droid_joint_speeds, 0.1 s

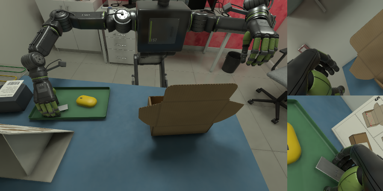R joints 58 93 -71 85 115 -45 -36, 427 -547 819, 2 1 -100, 95 31 2, 53, tips 15 13 124, 21 80 125, 4 80 125, -12 81 122, -27 82 109. L joints 95 64 -60 122 67 -73 45, 492 214 1101, 41 -10 -91, -88 23 -42, 33, tips 15 -23 124, 21 -71 126, 4 -71 126, -13 -72 122, -27 -74 109. Torso joints 311. Base. Camera 883 -204 1367, -68 10 -73, 10 99 4

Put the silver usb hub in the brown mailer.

[0.00, -0.02, 0.00, -0.02, -0.01, 0.00, 0.00, 0.54, 0.000, 0.011, 0.000, 0.000, -0.023, 0.000, 0.000, -0.024, 0.001, 0.000, -0.024, 0.000, 0.001, -0.027, 0.001, 0.00, 0.00, 0.00, 0.00, 0.00, 0.00, 0.00, 0.66, 0.000, 0.000, 0.000, 0.000, 0.000, 0.000, 0.000, 0.000, 0.000, 0.000, 0.000, 0.000, 0.000, 0.000, 0.000, 0.000, 0.000, 0.000, 0.00]
